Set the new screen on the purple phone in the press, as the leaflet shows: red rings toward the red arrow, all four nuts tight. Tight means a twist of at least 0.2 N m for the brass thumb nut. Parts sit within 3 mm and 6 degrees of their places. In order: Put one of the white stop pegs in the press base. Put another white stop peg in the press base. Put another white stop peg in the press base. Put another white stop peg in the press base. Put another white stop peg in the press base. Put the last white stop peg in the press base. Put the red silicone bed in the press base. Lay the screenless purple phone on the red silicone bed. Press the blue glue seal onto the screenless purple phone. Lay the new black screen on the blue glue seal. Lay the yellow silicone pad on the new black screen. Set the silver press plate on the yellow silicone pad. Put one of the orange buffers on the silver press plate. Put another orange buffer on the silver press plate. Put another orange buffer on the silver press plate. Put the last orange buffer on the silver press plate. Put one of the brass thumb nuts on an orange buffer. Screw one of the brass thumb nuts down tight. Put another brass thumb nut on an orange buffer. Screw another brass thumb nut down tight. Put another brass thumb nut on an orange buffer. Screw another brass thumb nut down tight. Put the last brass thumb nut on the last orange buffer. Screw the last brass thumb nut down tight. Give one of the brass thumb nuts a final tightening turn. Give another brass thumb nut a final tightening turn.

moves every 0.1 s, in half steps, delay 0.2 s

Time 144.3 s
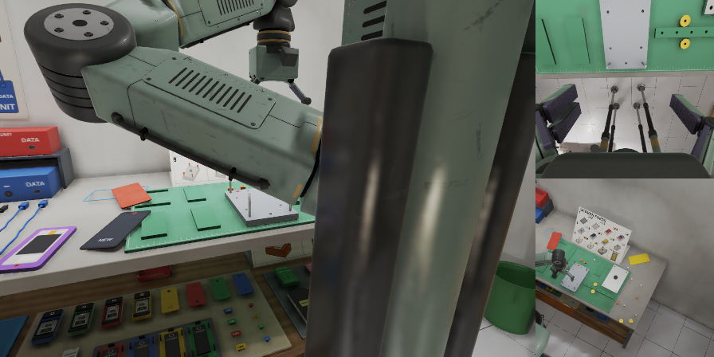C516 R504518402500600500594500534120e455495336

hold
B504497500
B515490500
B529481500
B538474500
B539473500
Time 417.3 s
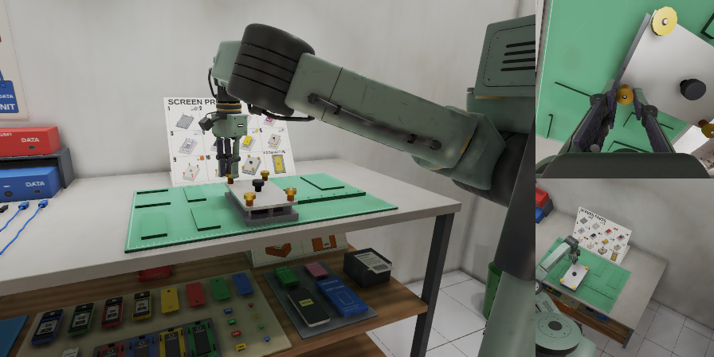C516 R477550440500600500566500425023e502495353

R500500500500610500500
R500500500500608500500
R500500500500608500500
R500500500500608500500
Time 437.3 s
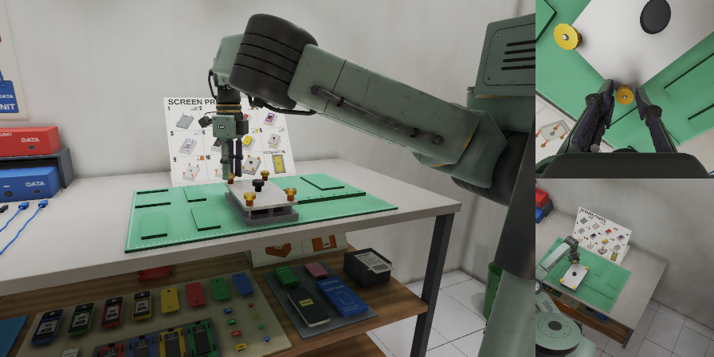C516 R477551439500600500476500403031e503493353

R500500500500392500500e498508499
R502500501500388500500
R500500500500390500500
R500500500500390500500
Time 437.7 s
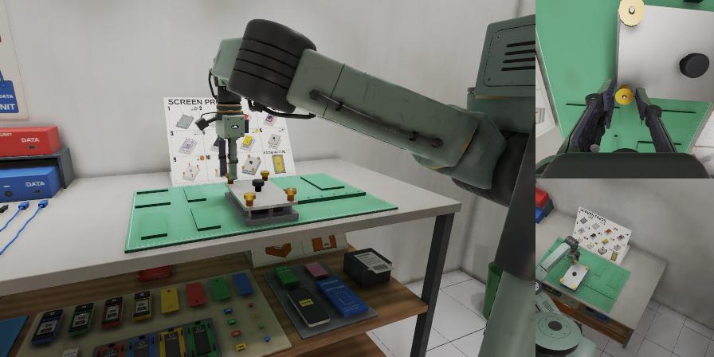C516 R477551439500600500552500414031e503494353

R500500500500396500500e506484502
R500500500500416500500
R500500500500444500500
R500500500500472500500
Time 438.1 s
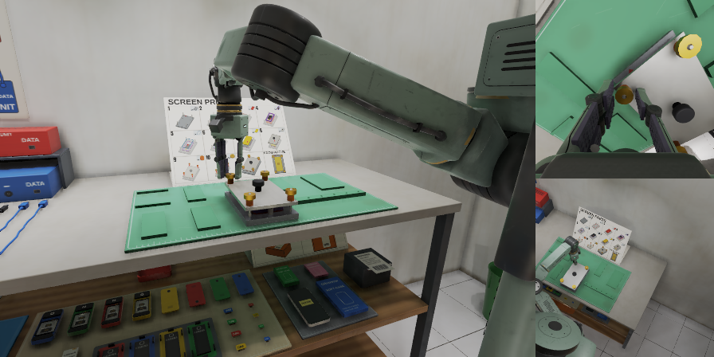C516 R477551439500600500597500474031e504490353

hold
hold
R500500500500500500481
hold
hold
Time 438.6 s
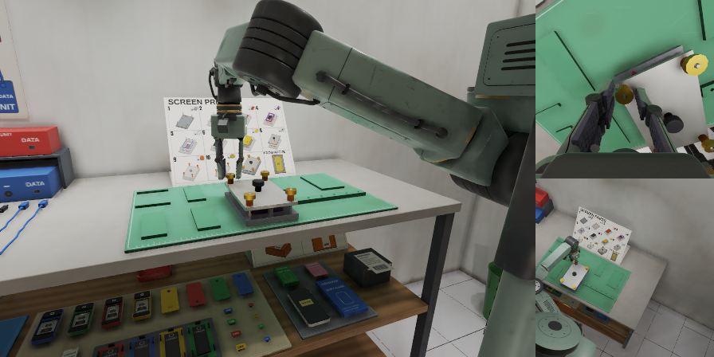C516 R477551439500600500600500492031e505489353

hold
hold
hold
hold
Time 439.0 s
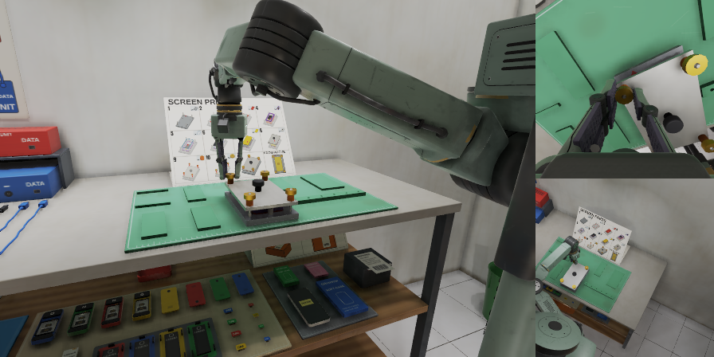C516 R477551439500600500600500492024e505489353

hold
R500498500500544500500
R500500500500588500500
R500498500500608500500
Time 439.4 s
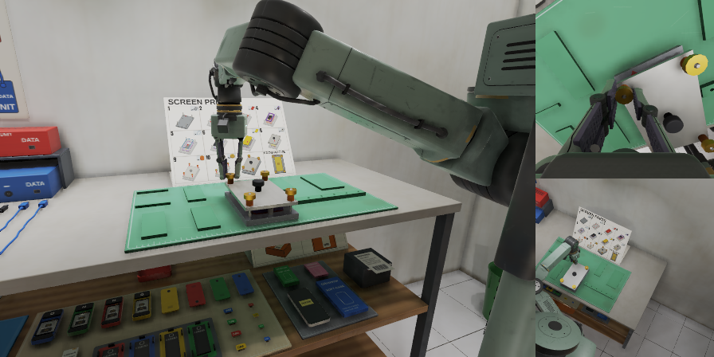C516 R477551439500600500600500492023e505489353

R500498500500610500500
R500498500500612500500
R500498500501610498500
R502500501501608498500
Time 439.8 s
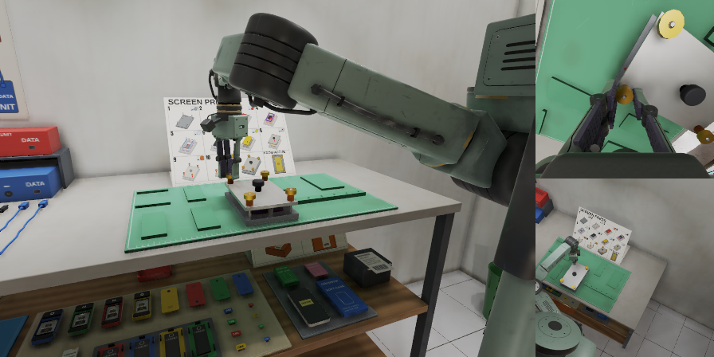C516 R477551439499600500572500430023e503493353

R502500501500610500500
R502500501500610500500
R502498501500612500500
R502498501500610500500
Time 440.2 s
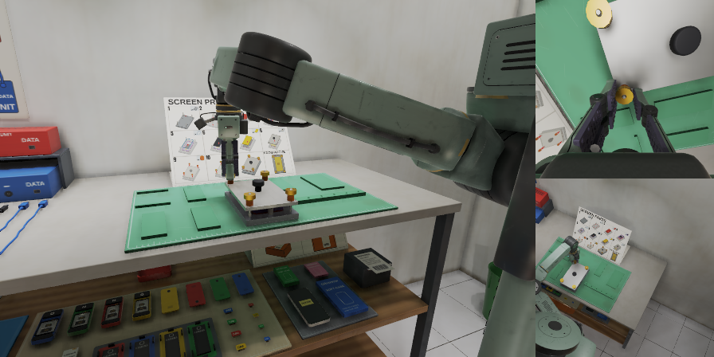C516 R477551439500600500502500400023e501497352

R502500501500612500500
R502498501498612499500
R502498501498610499500
R503498499500608500500
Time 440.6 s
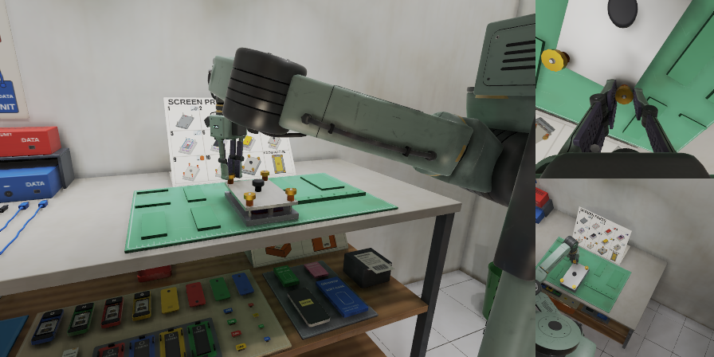C516 R477551439500600500429500430023e500501352

R503498499500610500500
R503500499500610500500
R503500499498612499500
R503500499498610499500
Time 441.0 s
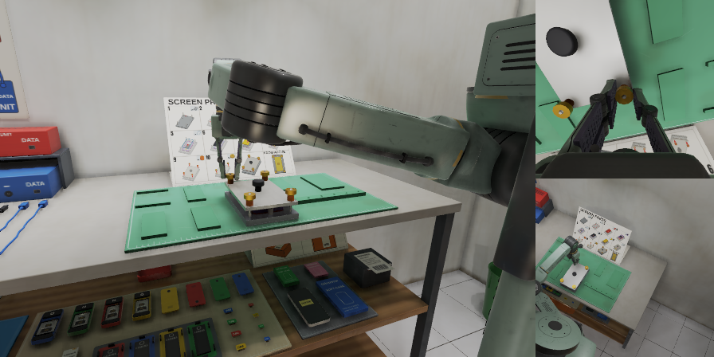C516 R477551440500600500400500500023e500504353

R503498499498610499500
R503498499498612499500e502492501
R503500499498610499500
R501500498498608499500
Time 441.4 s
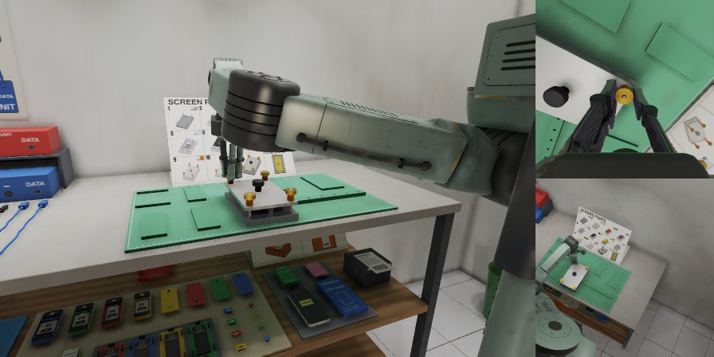C516 R477551440500600500431500572023e499507354

R501500498498608499500
R501500498498608499500
R501498498498610499500e501502498
R501500498500610500500e503482497
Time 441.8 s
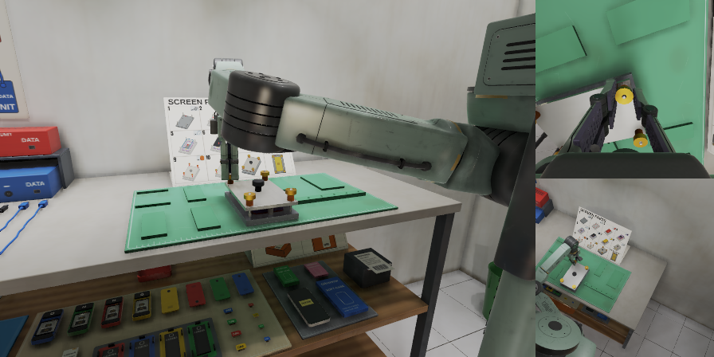C516 R477551440500600500503500600023e499507353

R501500498500604500500
R501500498500584500500
R500498500500554500515
R500498500500528500508
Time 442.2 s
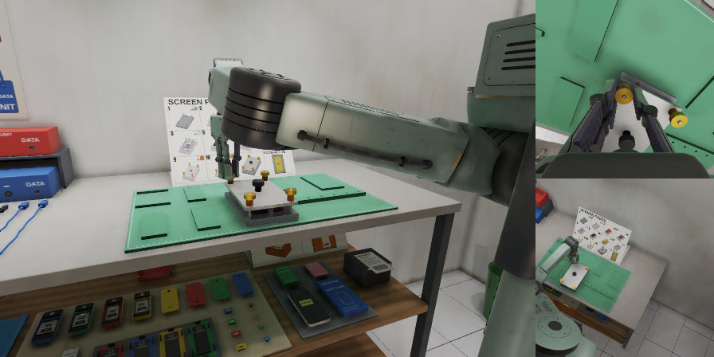C516 R477551440500600500573500569023e499506353

hold
R500502500
R500502500500492500500
R500500500500456500500
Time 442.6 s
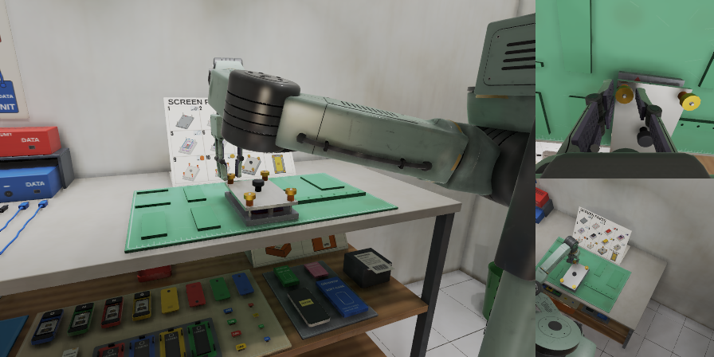C516 R477551439500600500588500548031e499507353

R500498500500416500500
R500500500500396500500
R500500500500392500500
R500500500498388499500
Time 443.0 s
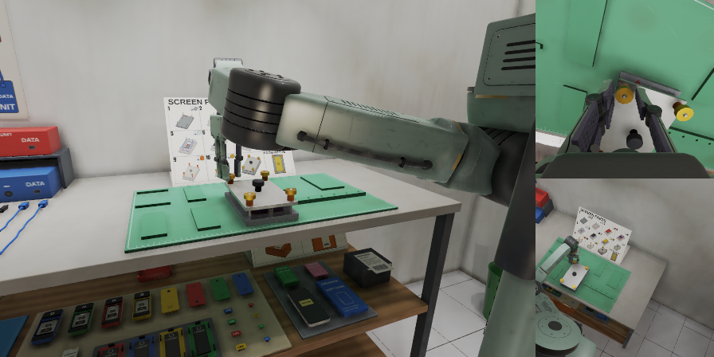C516 R477551439500600500569500572031e499506353

R500500500500390500500
R500500500500388500500
R500500500500390500500
R500498500500392500500
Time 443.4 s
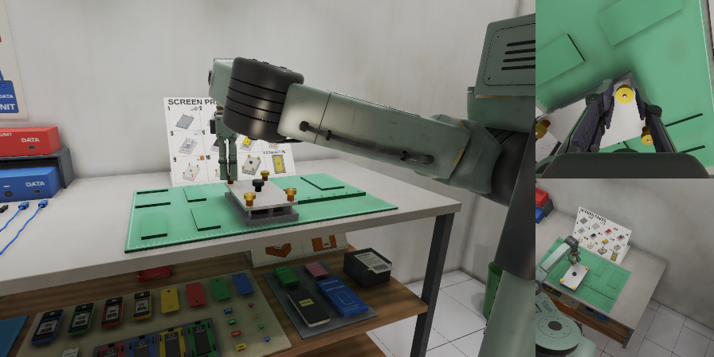C516 R477551440500600500498500600031e500503353

R500500500500390500500
R500500500500390500500
R500500500500390500500
R498500499500390500500e509472499
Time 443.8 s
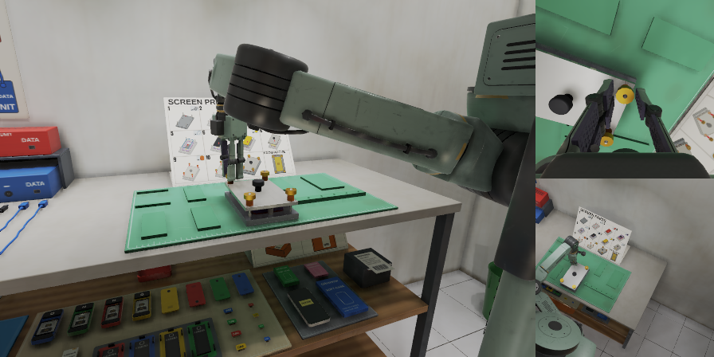C516 R477551439500600500427500568031e501499353

R500498500500390500500
R500500500500388500500
R500500500500390500500e501500498
R500500500500390500500
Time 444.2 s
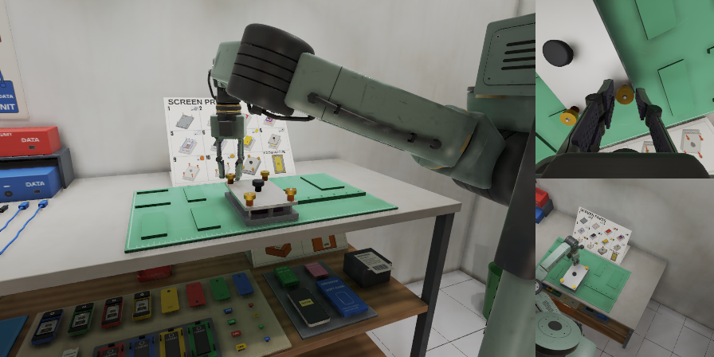C516 R477551439501600500400500496031e502494353

R500500500500392500500e502498496
R500500500500390500500e497508497
R500500500500390500500
R500500500500390500500e503492499
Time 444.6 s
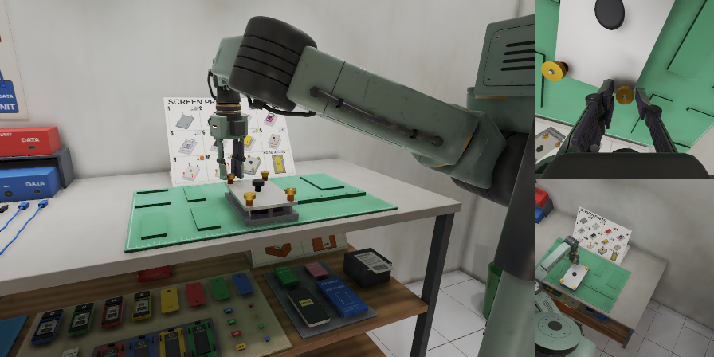C516 R477551440501600500433501426031e503493353

R500500500499390502500e498504499
R501500498500390500500
R500502500500390500500e502496501
R500500500500392500500e499504502
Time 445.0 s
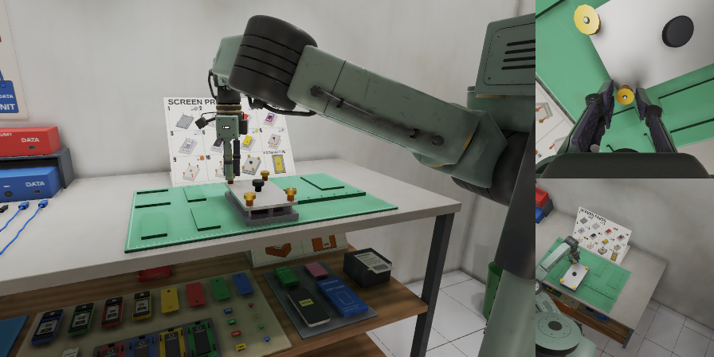C516 R477551440500600500506500400031e503493353

R500498500500390500500e497506501
R498500499500390500500
R500500500500394500500
R502500501500418500500
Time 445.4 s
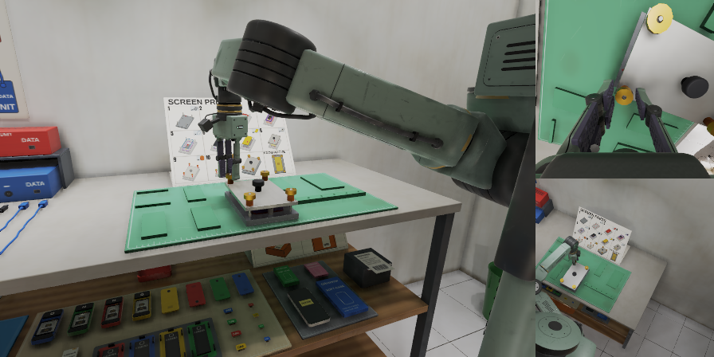C516 R477551439500600500575500434031e503494352

R500500500500442500500
R500500500500470500500
hold
hold
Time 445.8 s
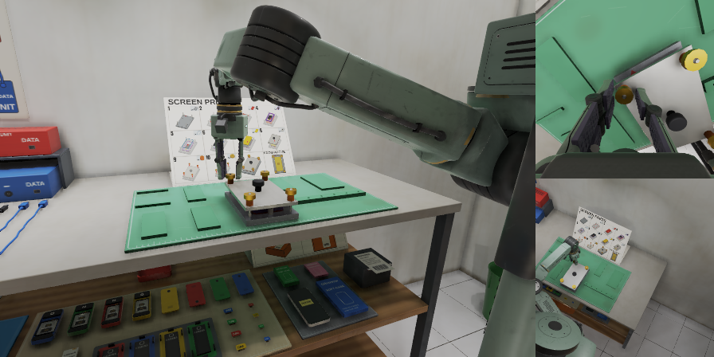C516 R477551439499600500599501489031e504490353

R500500500500502500481
hold
hold
hold
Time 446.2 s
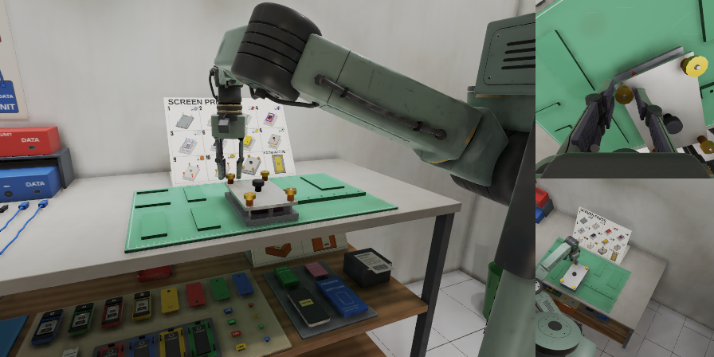C516 R477551439499600500600501494031e504490353

hold
hold
hold
hold
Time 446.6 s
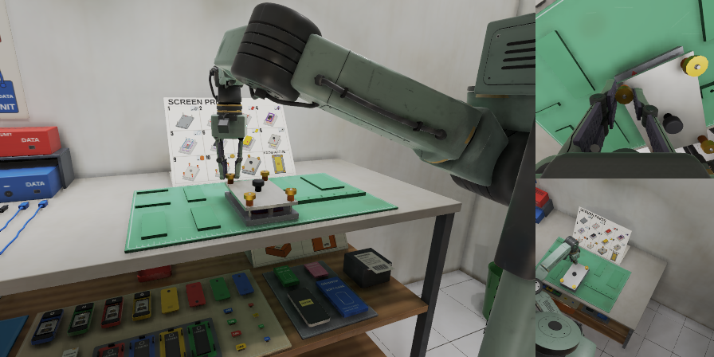C516 R477551439499600500600501493024e504490353

R500500500500546500500
R500500500500592500500
R500500500500612500500
R500500500500612500500
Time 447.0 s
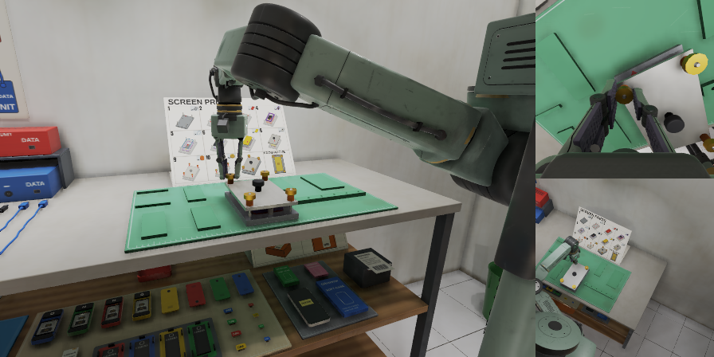C516 R477551439499600500598501482023e504491353

R500500500500616500500
R500500500500614500500
R500500500500616500500
R500500500498616499500
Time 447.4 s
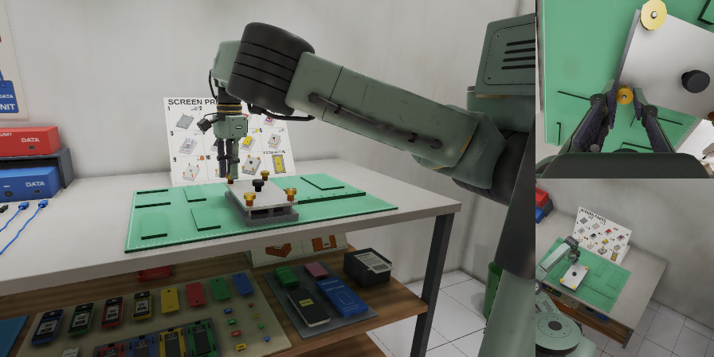C516 R477551439499600500555501416023e502495352

R502500501498614499500e492528503
R502500501500616500500
R502500501501616498500
R502500501501616498500
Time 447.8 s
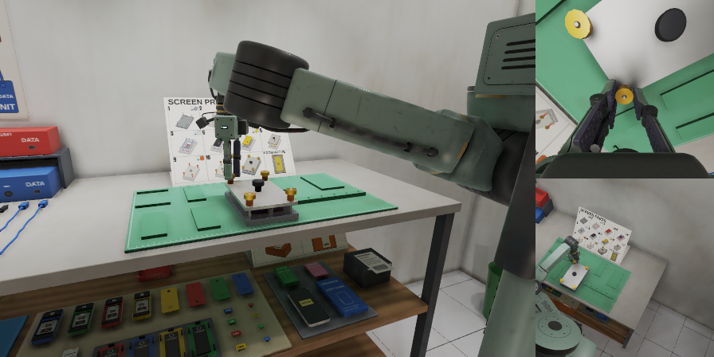C516 R477551439500600500475500403023e501500352

R502500501500616500500
R502500501500616500500
R502500501500614500500
R502500501500618500500
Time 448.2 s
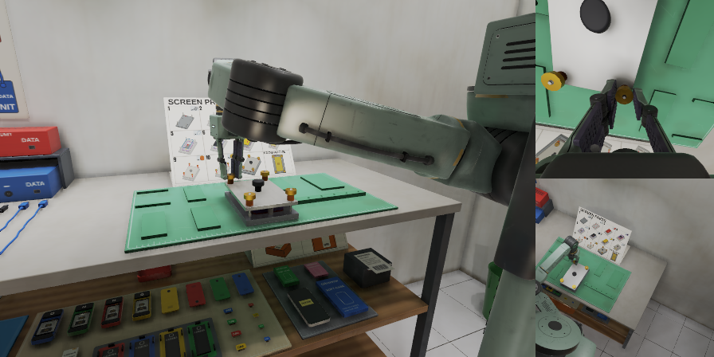C516 R477551439500600500412500453023e500504353

R502500501498618499500
R503500499498616499500
R503500499500614500500e502490501
R503500499501616498500
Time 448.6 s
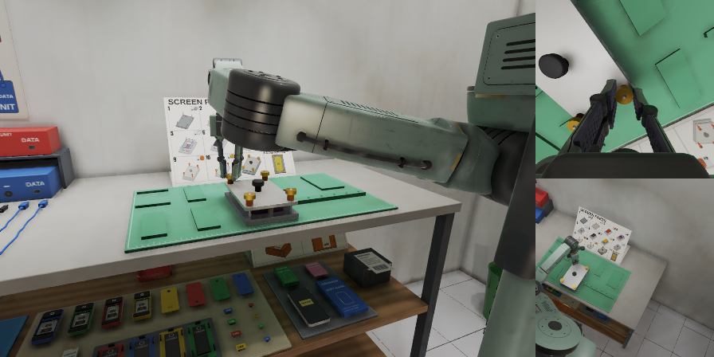C516 R477551439500600500406500533023e499507353

R503500499498616499500
R503500499498614499500
R503500499498590499500
R503500499498558499500
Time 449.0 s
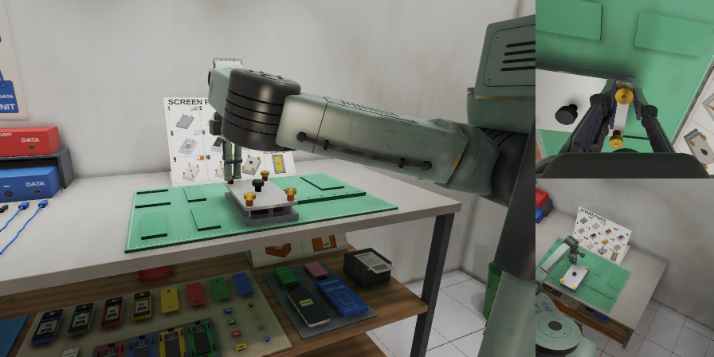C516 R477551440500600500460500591023e499507353

R503500499500532500500
hold
hold
R501500498498524499500
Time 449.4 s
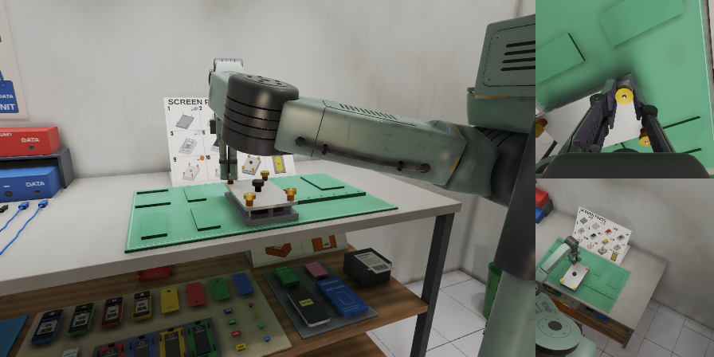C516 R477551440499600500506500600023e499508354

R501500498498544499500
R501500498498554499500e502496496
R501500498498552499500e505474498
R501500498498534499500
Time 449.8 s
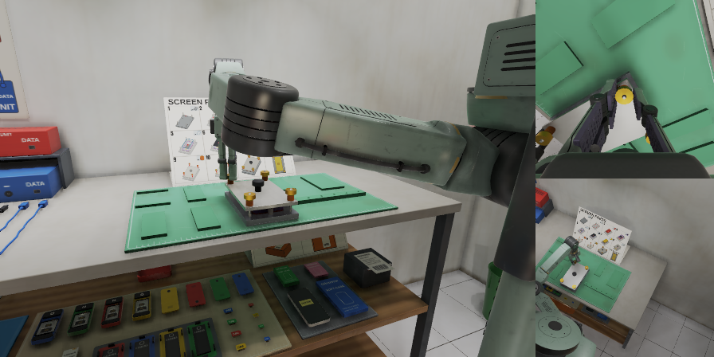C516 R477551440499600500521500598023e499509354

hold
hold
hold
R501500498500522500500
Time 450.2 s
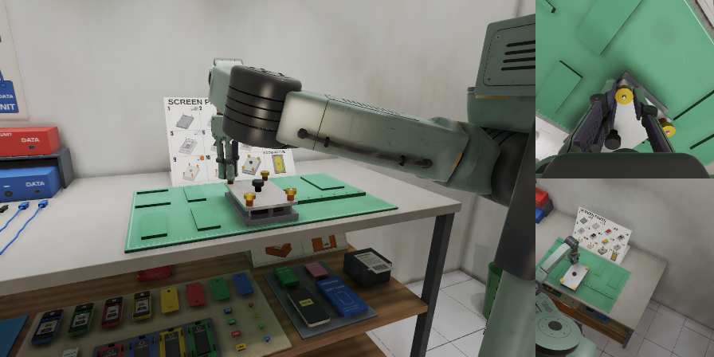C516 R477551440500600500544500590023e499505353

R501500498500544500500
R501500498500554500500
R501500498498552499500
R501500498498534499500
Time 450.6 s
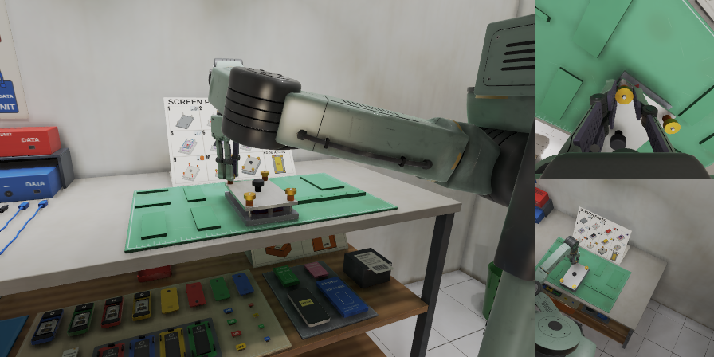C516 R477551440500600500557500582023e499506353

R501500498500514500500
hold
hold
R501500498498500499514
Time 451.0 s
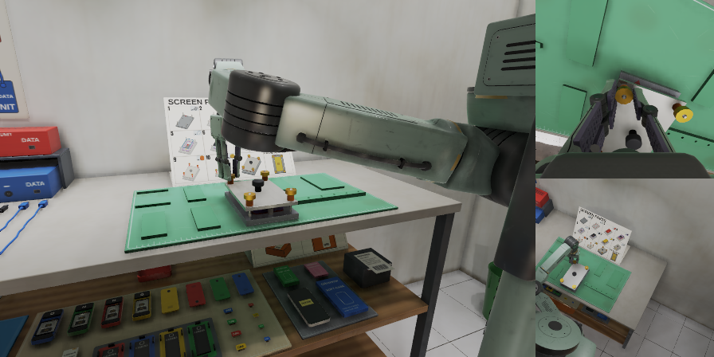C516 R477551440500600500575500566023e499507353

R501500498498500499508
R500500500500500500500
hold
R500500500500494500500
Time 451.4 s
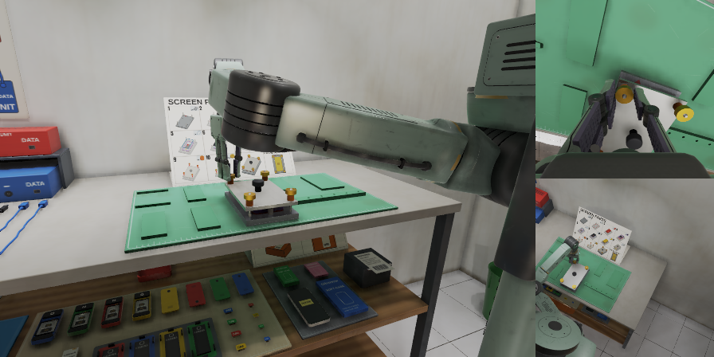C516 R477551439500600500576501565029e499507353

R500500500500460500500
R500500500500424500500
R500500500500404500500
R500500500500400500500
